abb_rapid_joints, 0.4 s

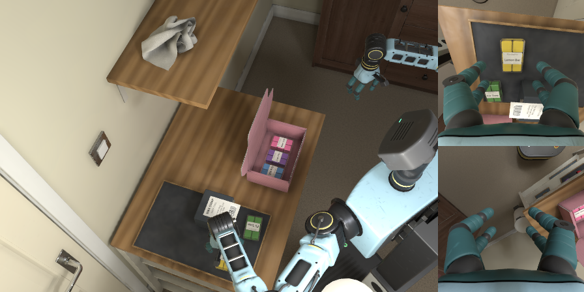R joints 101 66 -91 111 98 -97 -45, 437 -282 213, 0 0 -100, 0 100 0, 54, tips 19 -35 131, 19 35 131, -19 35 131, -19 -35 131. L joints 62 119 -78 132 -88 72 53, 264 448 108, 0 -1 -100, 77 64 0, 79, tips 19 48 131, 19 -47 131, -19 -47 132, -19 48 131. Torso joints 697. Base. Camera -135 630 1517, 45 -23 -86, -56 -83 -7
T_ROB_R: MoveAbsJ [101.4,66.4,-90.9,110.9,97.7,-97.3,-45.0], vmax, fine, tool0;
T_ROB_R: g_MoveTo 53.9;
T_ROB_R: Set_thumb [18.6,-34.8,130.7];
T_ROB_R: Set_index [18.6,35.3,130.9];
T_ROB_R: Set_middle [-18.6,35.1,130.8];
T_ROB_R: Set_ring [-18.6,-35.3,130.9];
T_ROB_L: MoveAbsJ [62.3,119.5,-77.8,131.8,-87.7,71.9,52.9], vmax, fine, tool0;
T_ROB_L: g_MoveTo 79.4;
T_ROB_L: Set_thumb [18.7,48.2,131.4];
T_ROB_L: Set_index [18.6,-47.5,131.4];
T_ROB_L: Set_middle [-18.6,-47.5,131.6];
T_ROB_L: Set_ring [-18.6,47.5,131.4];
Set_torso [696.8];
Set_base [0.0,0.0,0.0];

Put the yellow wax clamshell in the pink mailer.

T_ROB_R: g_MoveTo 54.0;
T_ROB_R: Set_thumb [18.6,-35.0,130.7];
T_ROB_R: Set_index [18.6,35.4,130.8];
T_ROB_R: Set_middle [-18.6,35.4,130.8];
T_ROB_R: Set_ring [-18.6,-35.4,130.8];
T_ROB_L: MoveAbsJ [62.1,120.5,-78.2,131.2,-87.8,71.5,51.6], vmax, fine, tool0;
T_ROB_L: g_MoveTo 79.8;
T_ROB_L: Set_thumb [18.7,48.5,131.4];
T_ROB_L: Set_index [18.6,-47.6,131.5];
T_ROB_L: Set_middle [-18.6,-47.8,131.6];
T_ROB_L: Set_ring [-18.6,47.9,131.3];
Set_base [0.0,-0.1,0.0];
